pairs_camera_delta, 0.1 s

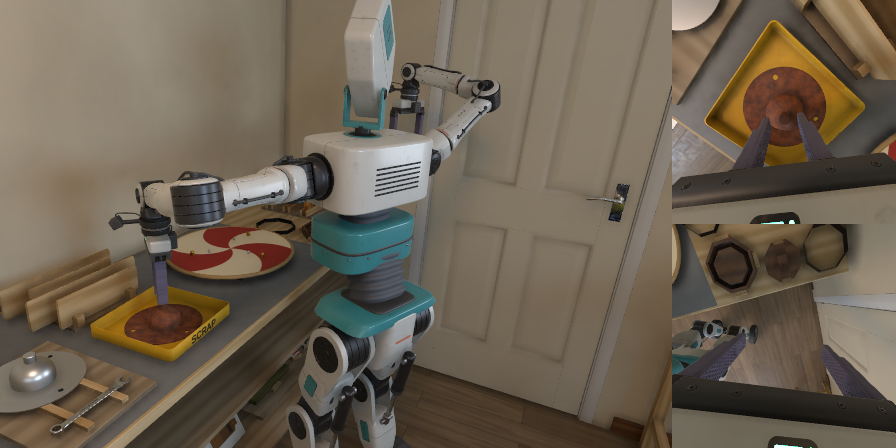R 253 -293 1771, -5 94 35, 74 -19 64, 128. L -433 173 1183, -5 94 35, -45 -33 83, 46. Base. Camera 684, 5 -94 -35

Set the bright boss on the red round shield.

R: position x=+0 y=+0 z=+0 | L: position x=-10 y=-29 z=-30 rotation rx=-0.1 ry=+1.9 rz=+0.7 | base forward=+0 left=+0 turn_left=+0.0
